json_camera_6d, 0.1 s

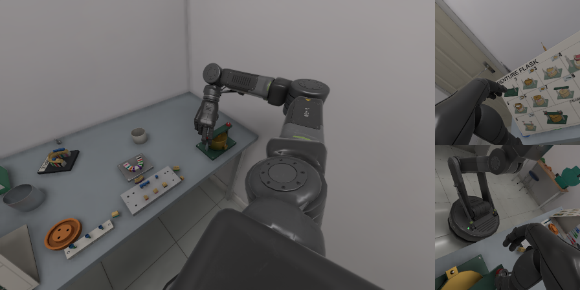R -31 -33 644, -9 69 71, -21 69 -69, 52, tips 12 10 124, 24 78 125, 6 78 125, -10 40 66, -21 39 60. L -511 300 0, -38 51 77, 78 63 -3, 96, tips 15 12 123, 21 -106 124, 4 -106 125, -13 -107 122, -28 -104 102. Base. Head -60 43. Camera 1318, 9 -69 -72
{"right": {"position": [-0.031, -0.033, 0.644], "rotation": [0.974, 0.210, -0.085, -0.209, 0.689, -0.694], "gripper": 0.052, "thumb": [0.012, 0.010, 0.124], "index": [0.024, 0.078, 0.125], "middle": [0.006, 0.078, 0.125], "ring": [-0.010, 0.040, 0.066], "little": [-0.021, 0.039, 0.060]}, "left": {"position": [-0.511, 0.300, 0.000], "rotation": [0.501, -0.589, 0.634, 0.779, 0.627, -0.033], "gripper": 0.096, "thumb": [0.015, 0.012, 0.123], "index": [0.021, -0.106, 0.124], "middle": [0.004, -0.106, 0.125], "ring": [-0.013, -0.107, 0.122], "little": [-0.028, -0.104, 0.102]}, "base": [0.000, 0.000, 0.000], "head": [-1.043, 0.749]}

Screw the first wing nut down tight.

{"right": {"position": [-0.030, -0.032, 0.643], "rotation": [0.973, 0.211, -0.090, -0.213, 0.687, -0.695], "gripper": 0.050, "thumb": [0.020, 0.013, 0.125], "index": [0.024, 0.078, 0.125], "middle": [0.006, 0.077, 0.125], "ring": [-0.010, 0.040, 0.066], "little": [-0.021, 0.039, 0.060]}, "left": {"position": [-0.511, 0.300, 0.000], "rotation": [0.501, -0.589, 0.634, 0.778, 0.627, -0.032], "gripper": 0.096, "thumb": [0.015, 0.012, 0.123], "index": [0.021, -0.106, 0.124], "middle": [0.004, -0.106, 0.125], "ring": [-0.013, -0.107, 0.122], "little": [-0.028, -0.104, 0.102]}, "base": [0.000, 0.000, 0.000], "head": [-1.043, 0.749]}
